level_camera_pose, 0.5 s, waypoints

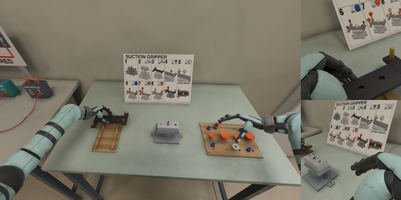R 314 470 328, -73 65 -22, -29 0 96, 81, tips 13 -10 103, 18 89 104, 3 90 105. L -223 579 484, 57 82 -4, -7 0 -100, 35, tips 12 -14 105, 17 -62 105, 3 -62 105. Base. Camera 627, 0 68 73, 100 0 0
R579617332427565478471500596081t500500500i500500500m500500500 L444645371557582496493500400035t500500500i500500500m500500500 B500500500

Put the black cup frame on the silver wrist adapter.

L479626362557582496493500400020t502483497i500511498m500506499
